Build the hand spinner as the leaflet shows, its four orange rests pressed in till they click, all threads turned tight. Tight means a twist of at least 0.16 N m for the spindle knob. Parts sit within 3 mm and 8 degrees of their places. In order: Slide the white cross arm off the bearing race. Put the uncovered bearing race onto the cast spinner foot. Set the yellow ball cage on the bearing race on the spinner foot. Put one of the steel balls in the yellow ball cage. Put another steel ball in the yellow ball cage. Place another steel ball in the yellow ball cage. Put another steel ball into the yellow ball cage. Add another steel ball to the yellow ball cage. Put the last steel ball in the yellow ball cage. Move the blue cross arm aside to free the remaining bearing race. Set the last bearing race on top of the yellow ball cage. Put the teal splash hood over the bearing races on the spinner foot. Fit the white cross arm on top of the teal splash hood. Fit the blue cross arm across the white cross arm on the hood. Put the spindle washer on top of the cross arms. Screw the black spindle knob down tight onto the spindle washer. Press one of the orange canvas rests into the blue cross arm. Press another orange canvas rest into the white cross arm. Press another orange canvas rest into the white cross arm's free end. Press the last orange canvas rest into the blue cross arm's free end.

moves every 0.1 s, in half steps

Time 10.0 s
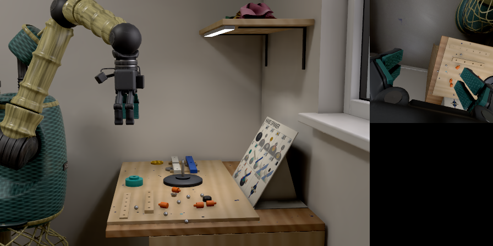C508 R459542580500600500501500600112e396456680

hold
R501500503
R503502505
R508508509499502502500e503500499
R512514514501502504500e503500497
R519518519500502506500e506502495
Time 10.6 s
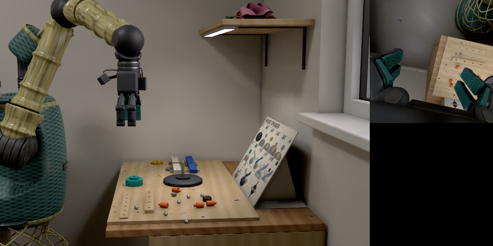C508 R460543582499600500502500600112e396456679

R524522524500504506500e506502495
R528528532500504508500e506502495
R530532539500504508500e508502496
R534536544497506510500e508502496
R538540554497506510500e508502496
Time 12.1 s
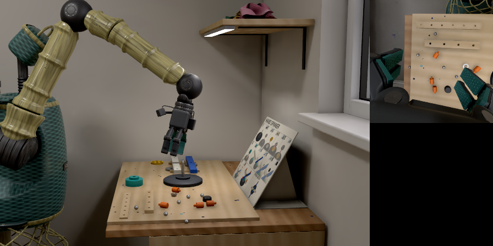C508 R489578638474596488516517597112e406460677

R522538629492504498500e510504488
R519536634494504494500e510502488
R511530638494504492500e510502488
R506524640495504490500e508502488
R499516642497504489500e508502488
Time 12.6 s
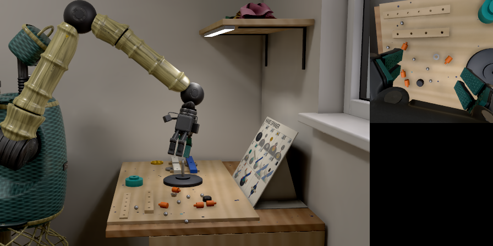C508 R494587674478596480521524595112e408462675

R492510644500504487500e507502485
R486506644502504486500e509502486
R480500645504504487500e511504487
R470496642507500490500e511504487
R456498633509494492500e514506483
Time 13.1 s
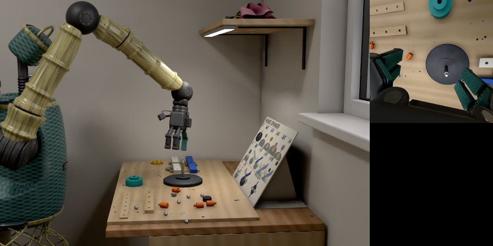C508 R489588713489598481526521594112e411463674

R446498619509488497500e516506482
R440496609511486499500e517506480
R441492601511486499500e517508480
R439488594509486497500e516508482
R439484586509486497500e514506481
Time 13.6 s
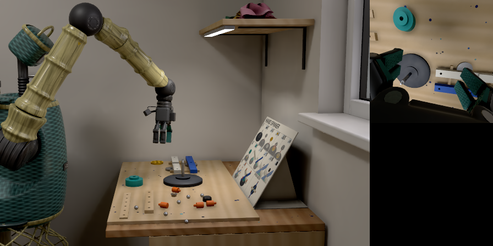C508 R474586743494599487515514598112e414464671

R442480576511488497500e514506483
R447478567511490499500e514506483
R450478560509490499500e513506485
R454478553509490499500e512506487
R458480546509492499500e510506488
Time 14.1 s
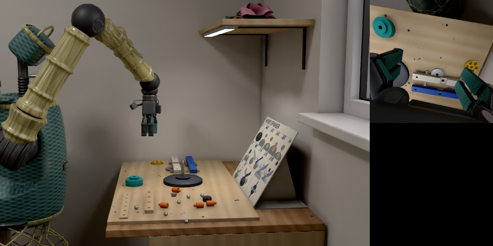C508 R460580761498600495506505600112e417465668

R465482537507494498500e507504490
R472484529505496497500e507504492
R478486523504496499500e506504494
R483490515e506502495
R489494509e504502495
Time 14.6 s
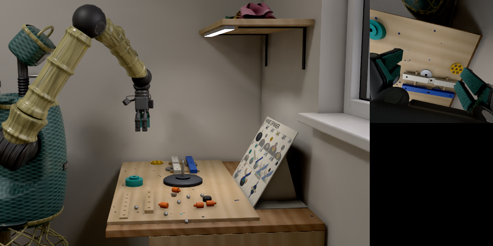C508 R453576768500600499502501600112e418466667

R494498505502500501500
hold
hold
R510504503500490500495
R519508506500476500482
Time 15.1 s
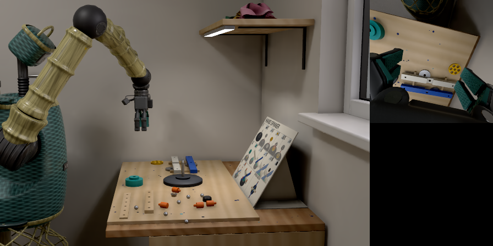C508 R453576769500600500499500600110e419467666

R531514508500460500500
R539518508500450500486
R545518510500444500500e566550489
R546520513500440500485e566554489
R546522513500440500500e561554494
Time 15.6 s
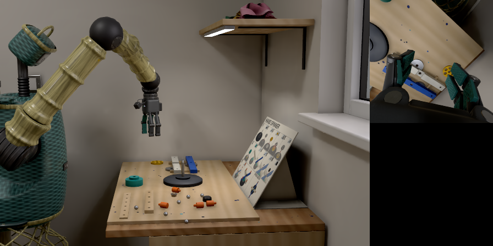C508 R463581771500600500454500589070e434478664

R544522512501440498485e556554497
R544520512501440498500e554554496
R546520513500440500493
R546520513500440500500
R546522513500440500500
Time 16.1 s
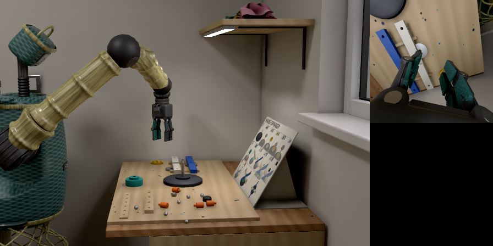C508 R476586775500600500413500550050e448493664

R547522511500440500500e542556501
R547524511501440498500e542558501
R543540511501446498500e539556504
R534554511500454500500e535556509
R521566507500470500500e527548508
